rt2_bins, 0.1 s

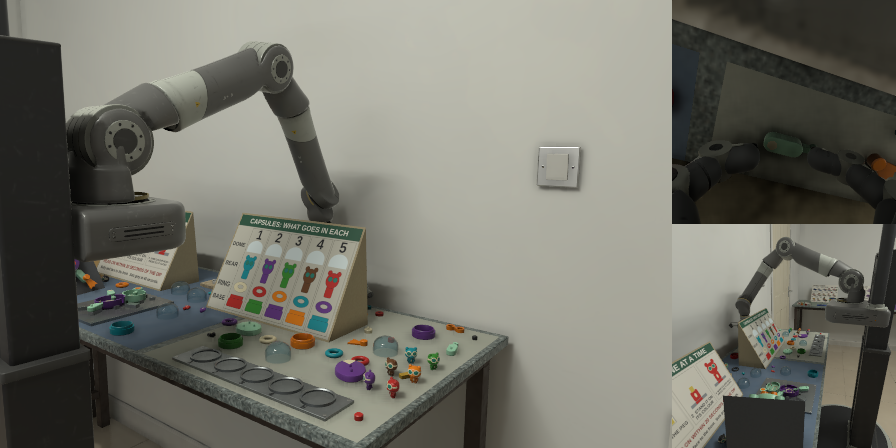R 662 63 24, 0 -3 -100, 34 -94 3, 43, tips 0 -34 158, 30 124 157, 0 32 161, -30 125 157. Base. Camera -376 -929 441, 73 67 -15, 67 -74 1

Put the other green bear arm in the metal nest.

0 128 128 126 128 128 128 184 128 128 128 128 128 128 128 128 128 128 128 128 128 128 128
